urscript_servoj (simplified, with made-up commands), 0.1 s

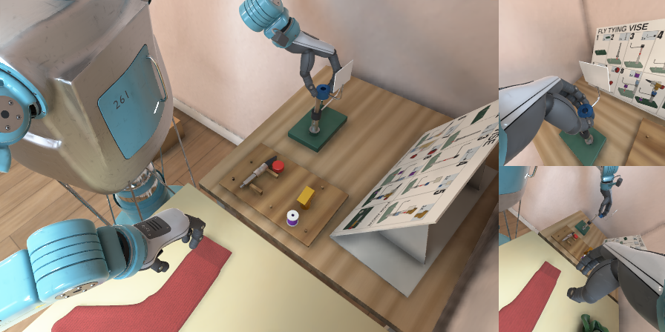R joints 24 68 1 124 100 -83 -31, 387 -299 977, 0 0 -100, 38 93 0, 41, tips 15 19 124, 24 74 126, 6 75 125. L joints 95 44 -87 123 43 -91 125, 537 157 975, 26 -32 -91, -78 -63 0, 24, tips 15 -29 124, 25 -66 125, 7 -68 124. Torso joints 262. Base. Camera 607 -470 1507, -24 56 -79, 95 31 -7
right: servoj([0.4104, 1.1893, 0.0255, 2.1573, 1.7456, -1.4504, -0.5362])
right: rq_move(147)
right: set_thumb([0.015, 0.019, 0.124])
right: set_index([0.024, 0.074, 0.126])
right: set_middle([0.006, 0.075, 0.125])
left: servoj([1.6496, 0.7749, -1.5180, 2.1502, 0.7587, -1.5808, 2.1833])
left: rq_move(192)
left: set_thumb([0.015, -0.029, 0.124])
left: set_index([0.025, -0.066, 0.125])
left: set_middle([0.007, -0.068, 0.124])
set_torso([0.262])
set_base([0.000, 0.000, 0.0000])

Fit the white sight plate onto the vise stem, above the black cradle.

right: servoj([0.4126, 1.1890, 0.0225, 2.1558, 1.7445, -1.4509, -0.5367])
right: set_middle([0.006, 0.074, 0.125])
left: servoj([1.6586, 0.8585, -1.4931, 2.1976, 0.7890, -1.5711, 2.1432])
left: rq_move(231)
left: set_thumb([0.018, -0.050, 0.117])
left: set_index([0.022, -0.054, 0.121])
left: set_middle([0.006, -0.059, 0.121])
